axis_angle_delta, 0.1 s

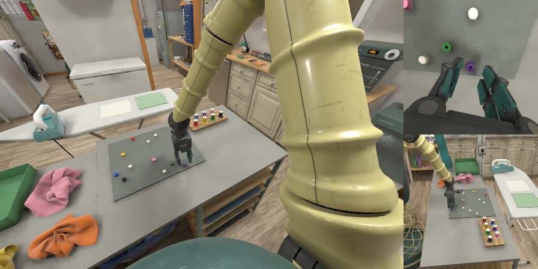R 603 -123 66, 1 0 -100, -5 -100 0, 41. Base. Camera 129 -32 626, 71 -28 -65, -37 -93 0

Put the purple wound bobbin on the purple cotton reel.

position: 0.1 0.1 -1.5; gripper: 3.4
base: 0.0 0.0 0.0
